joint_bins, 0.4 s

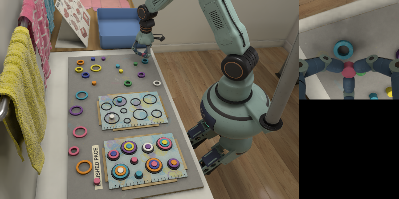R joints 55 27 107 12 41 -104, 249 -397 60, 0 -1 -100, 78 63 -1, 17, tips 0 -17 132, 14 8 132, -14 8 132. Torso joints 212. Base. Camera 638 716 839, -28 -68 -68, -95 30 9

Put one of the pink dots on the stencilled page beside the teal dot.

89 111 151 124 117 169 4 128 128 128 128 128 128 128 128 128 128 128 128 128
